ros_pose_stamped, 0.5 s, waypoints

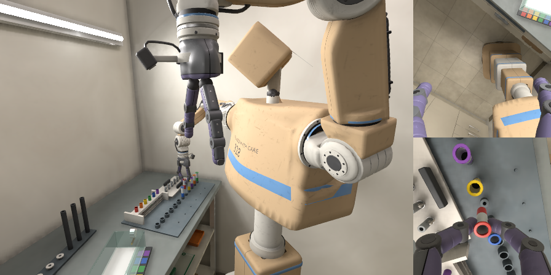R 178 -548 100, 0 1 -100, -47 88 1, 9, tips 0 -13 145, 0 13 146. L 327 243 554, 0 0 -100, 0 -100 0, 126, tips 0 75 146, 0 -74 147. Base. Camera 430 564 646, -32 -91 -25, -94 33 -1
right_pose: {position: {x: 0.1778, y: -0.5480, z: 0.0997}, orientation: {x: -0.244, y: 0.970, z: 0.003, w: 0.001}}
right_gripper: {position: 0.0092}
right_thumb: {thumb_x: 0.0000, thumb_y: -0.0129, thumb_z: 0.1454}
right_index: {index_x: 0.0000, index_y: 0.0128, index_z: 0.1462}
left_pose: {position: {x: 0.3273, y: 0.2434, z: 0.5539}, orientation: {x: -1.000, y: 0.000, z: 0.001, w: 0.000}}
left_gripper: {position: 0.1261}
left_thumb: {thumb_x: 0.0000, thumb_y: 0.0745, thumb_z: 0.1460}
left_index: {index_x: 0.0000, index_y: -0.0741, index_z: 0.1465}
base: {forward: 0.0000, left: 0.0000, turn_left: 0.000}

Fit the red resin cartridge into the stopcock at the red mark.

right_pose: {position: {x: 0.2624, y: -0.5858, z: 0.1277}, orientation: {x: -0.244, y: 0.970, z: 0.004, w: -0.001}}
right_gripper: {position: 0.0000}
right_thumb: {thumb_x: 0.0000, thumb_y: 0.0024, thumb_z: 0.1383}
right_index: {index_x: 0.0000, index_y: -0.0108, index_z: 0.1346}
left_pose: {position: {x: 0.3284, y: 0.2431, z: 0.5538}, orientation: {x: -1.000, y: 0.000, z: 0.001, w: 0.001}}
